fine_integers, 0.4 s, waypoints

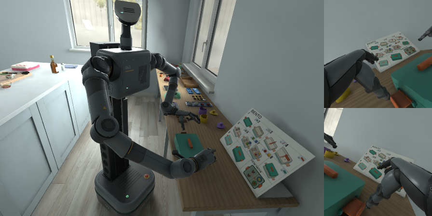R 619 5 92, 8 67 -74, 47 63 62, 70, tips 17 -13 122, 29 104 124, 6 44 75, -13 40 66. L 419 232 93, 67 -3 -74, -69 -37 -62, 96, tips 16 12 122, 29 -106 123, 6 -107 125, -13 -40 66. Base. Camera 723 -633 669, -48 75 -46, 82 57 8
61856,515,9169,-7275,-27404,-10918,7038,1659,-1285,12186,2888,10431,12408,560,4375,7527,-1312,4033,6639,41852,23237,9319,-21598,14786,-8582,9600,1642,1221,12177,2907,-10613,12343,560,-10719,12480,-1311,-4025,6630,0,0,0

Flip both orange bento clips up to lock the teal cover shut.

61770,541,8355,-7275,-27404,-10918,7053,1669,-1285,12190,2904,10476,12420,560,4376,7537,-1310,4030,6606,41887,23340,8406,-21598,14785,-8583,9600,1653,1233,12173,2868,-10592,12314,560,-10738,12477,-1333,-4034,6579,4,0,-3
